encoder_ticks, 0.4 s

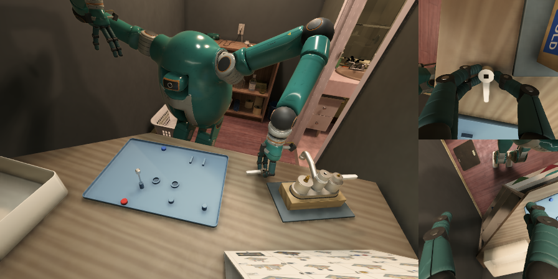R joints 113 89 -46 126 133 -111 -14, 291 -241 310, 0 1 -100, 0 100 1, 126, tips 0 -75 146, 12 74 147, -12 74 147. L joints 53 130 -76 122 -72 46 40, 248 536 20, 0 1 -100, 80 60 1, 18, tips 0 16 145, 12 -19 146, -12 -19 146. Torso joints 447. Base. Camera 783 593 545, -67 -39 -63, -55 83 7
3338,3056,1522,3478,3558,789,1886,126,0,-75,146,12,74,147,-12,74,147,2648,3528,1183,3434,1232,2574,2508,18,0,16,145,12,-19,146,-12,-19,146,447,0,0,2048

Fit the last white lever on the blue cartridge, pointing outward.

3338,3055,1521,3478,3558,789,1887,126,0,-75,146,12,74,147,-12,74,147,2712,3525,1141,3400,1372,2572,2301,3,0,-3,136,12,-2,140,-12,-3,140,447,0,0,2048
